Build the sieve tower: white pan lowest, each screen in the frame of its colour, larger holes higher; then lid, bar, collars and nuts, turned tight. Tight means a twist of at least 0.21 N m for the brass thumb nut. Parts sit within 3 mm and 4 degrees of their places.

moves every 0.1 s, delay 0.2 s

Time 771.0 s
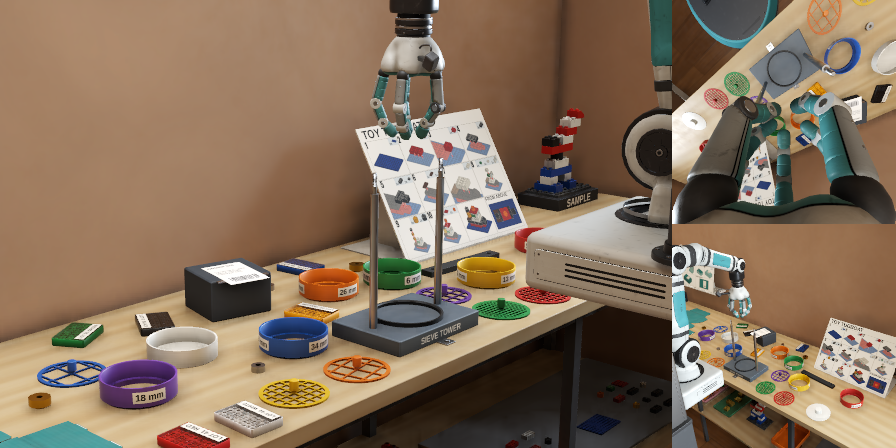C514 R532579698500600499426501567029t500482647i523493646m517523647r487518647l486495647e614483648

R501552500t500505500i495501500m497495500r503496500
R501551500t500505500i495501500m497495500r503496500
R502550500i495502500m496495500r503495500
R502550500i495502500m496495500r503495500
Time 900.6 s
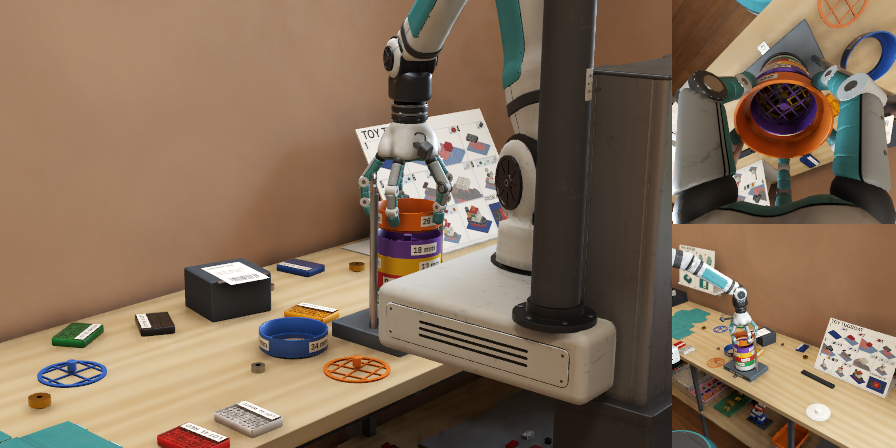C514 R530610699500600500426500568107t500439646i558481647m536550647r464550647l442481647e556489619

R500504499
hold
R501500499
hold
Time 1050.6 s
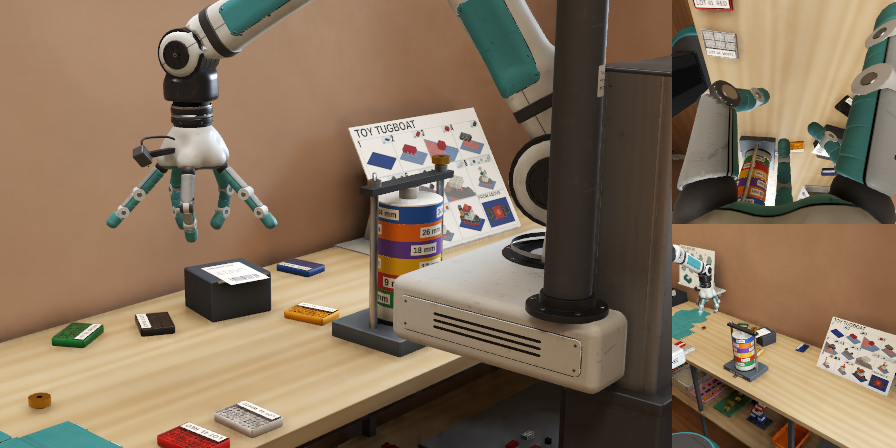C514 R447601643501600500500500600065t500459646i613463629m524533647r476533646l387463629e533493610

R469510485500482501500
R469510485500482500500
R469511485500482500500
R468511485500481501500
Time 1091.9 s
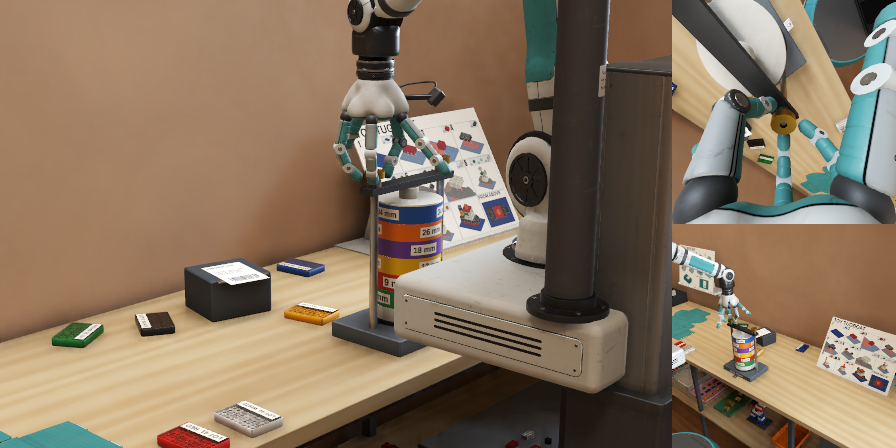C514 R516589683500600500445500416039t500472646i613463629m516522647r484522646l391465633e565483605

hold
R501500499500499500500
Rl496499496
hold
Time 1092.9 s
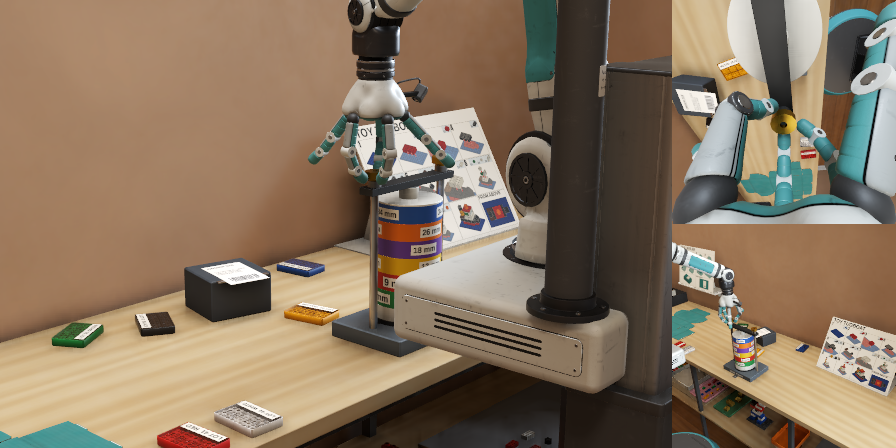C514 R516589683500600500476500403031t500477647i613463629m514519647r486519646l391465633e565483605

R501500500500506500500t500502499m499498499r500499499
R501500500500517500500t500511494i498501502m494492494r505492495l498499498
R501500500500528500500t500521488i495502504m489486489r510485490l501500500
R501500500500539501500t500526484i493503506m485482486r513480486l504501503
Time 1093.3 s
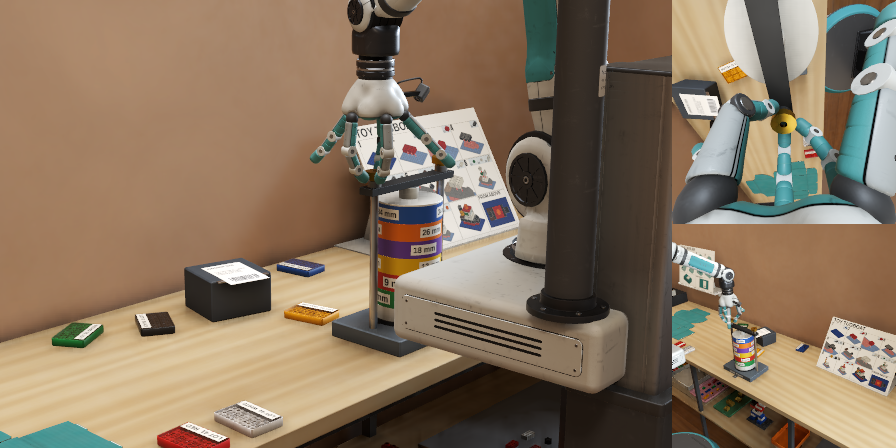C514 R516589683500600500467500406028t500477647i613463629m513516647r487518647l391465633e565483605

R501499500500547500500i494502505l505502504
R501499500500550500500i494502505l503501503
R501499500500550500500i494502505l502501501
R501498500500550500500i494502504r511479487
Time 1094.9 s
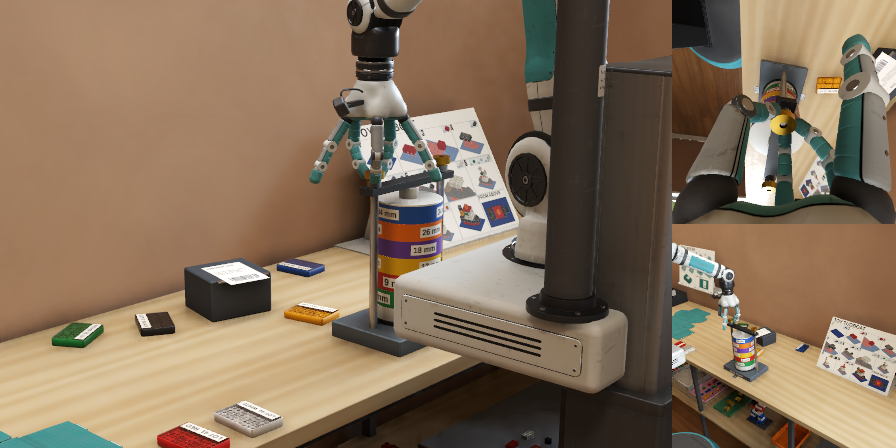C514 R515589683500600500514500599024t500480646i594470644m512515646r489518646l406470644e565483605

R502498499500550501500
R502498499500551501500m484485487
R501498499500547500500
R501498500500529500500m480487487r508479487
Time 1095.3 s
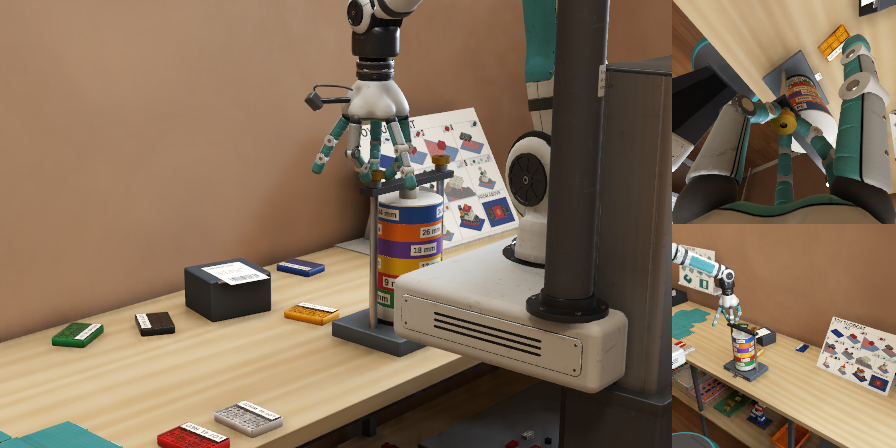C514 R516589683500600500579500562024t500480645i594470644m514514646r490517646l406470644e565483605

R501498500
R501498500500502500500m478488487r506478487
hold
Rt501518490m485488490r505482490
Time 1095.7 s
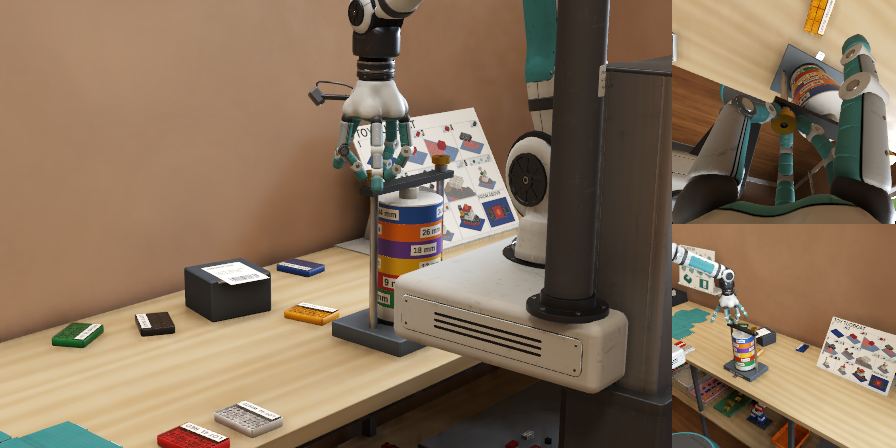C514 R516589683500600500595500531024t500480645i594470644m516513646r491518645l406470644e565483605

Rt500506497m494497497r502494497
R501497500t500499500m500501500r500501500
R501497500m500501500
Rr499500500
Rt500500499m500501499r499500499
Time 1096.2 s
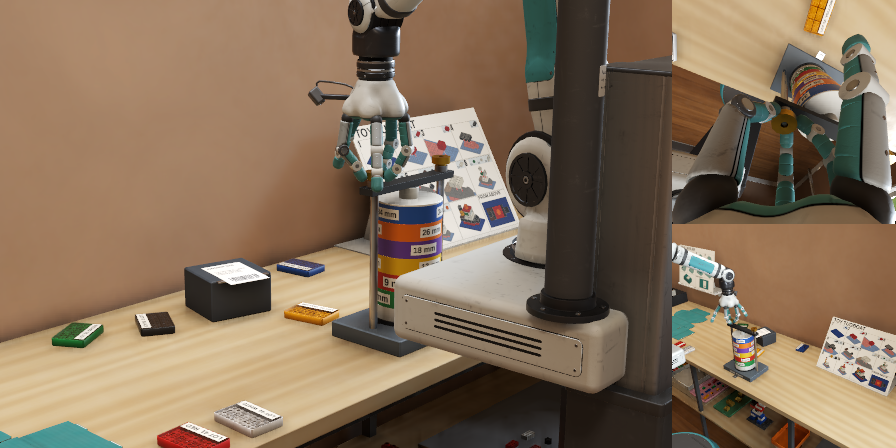C514 R515589683500600500595500531027t500479646i594470644m517514646r490520646l406470644e565483605

Rt500498499m501502499r498502499
Rt500493500i506498496m503508500r495505500l494498496
R501498499t500488501i510496493m504511501r492507501l489496493
R501493499t500491501i514495490m502510501r493505501l486495490
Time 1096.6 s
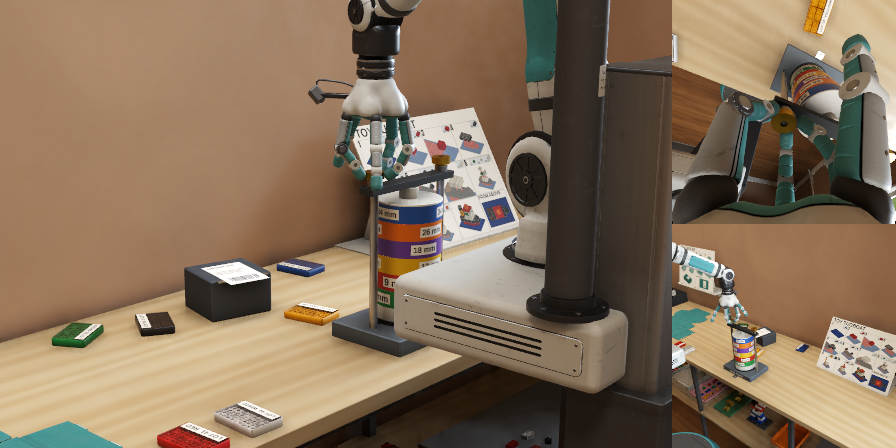C514 R515588683500600500595500530033t500476645i595469643m518516646r488522645l405470643e565483605

R501486500t500496501i511496492l488496490
R502475499i509497492l494498494
R505465497l495498495
R513462489i504499496r499500500l496499496
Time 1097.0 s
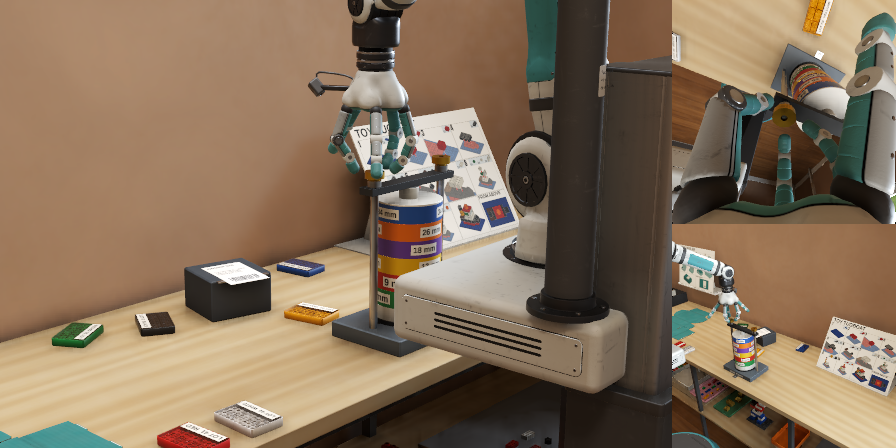C514 R516582683500600500595500530049t500467647i609464633m520526647r482526646l392465633e567483602

R520464482i502499498
R520475481
R517487485m499501500
R510495492i504499496
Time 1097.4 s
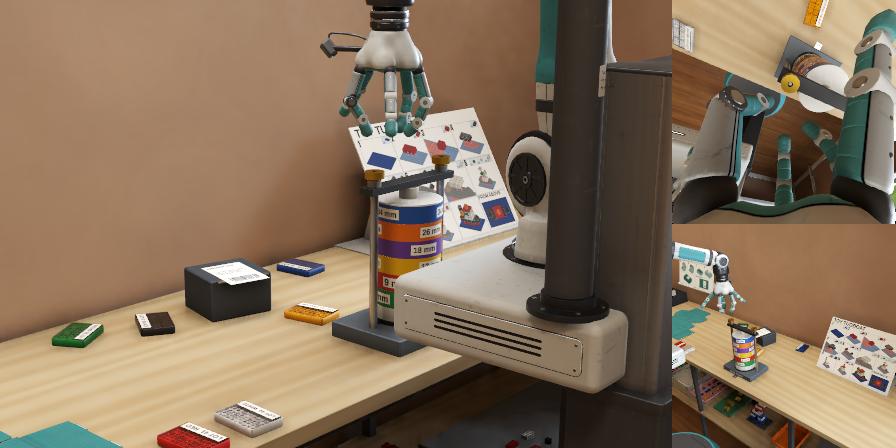C514 R522568676500600500595500530049t500467647i608465633m520526647r481526646l388464629e574482591

hold
hold
hold
R501499500
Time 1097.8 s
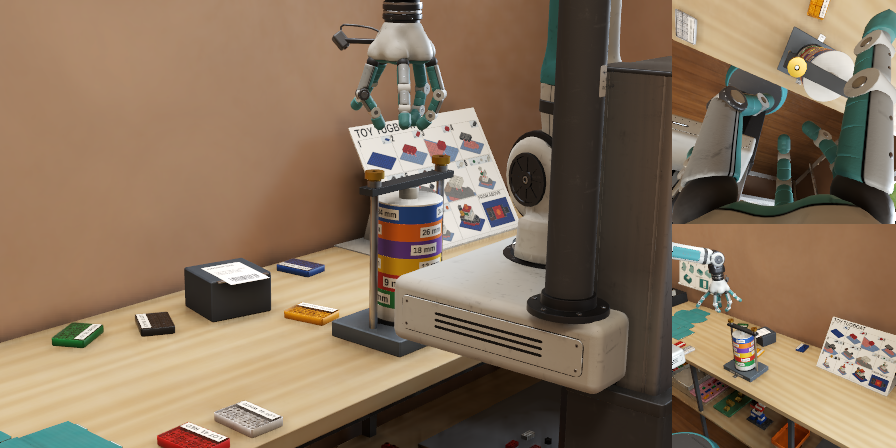C514 R525566674500600500595500530049t500467647i608465633m519527647r481526646l388464629e575482588

R501499500
hold
hold
hold
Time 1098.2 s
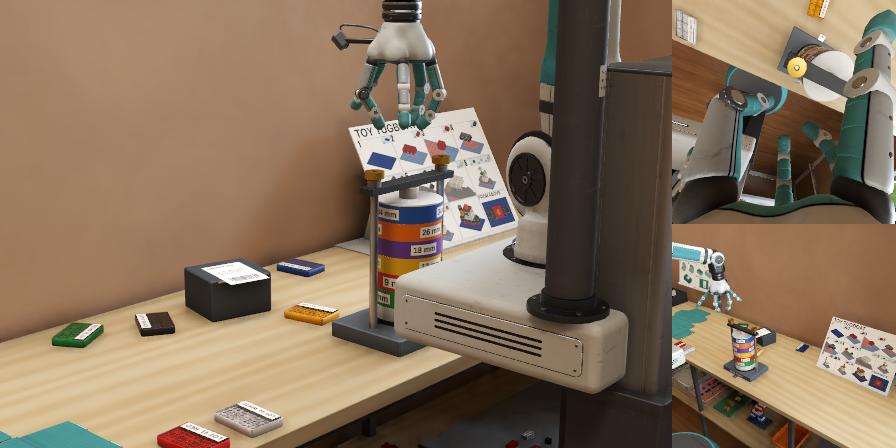C514 R525566674500600500595500530049t500467647i608465633m519527647r481526646l388464629e575482589

hold
hold
hold
hold
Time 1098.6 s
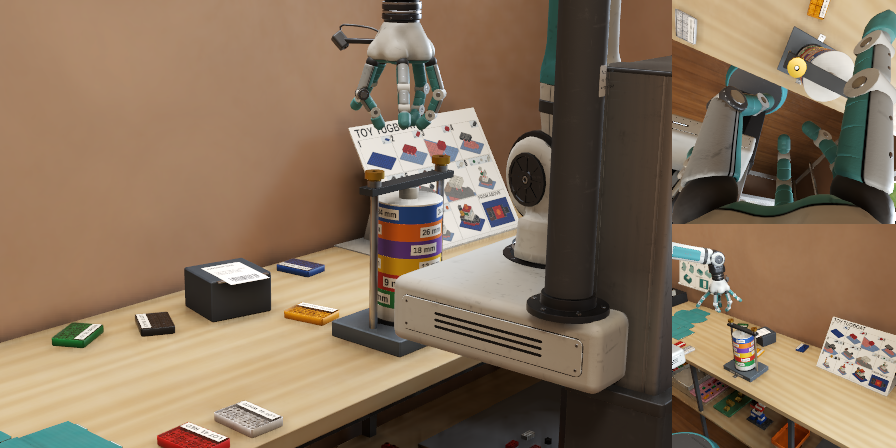C514 R525566674500600500595500530049t500467647i608465633m519527647r481526646l388464629e575482589

done
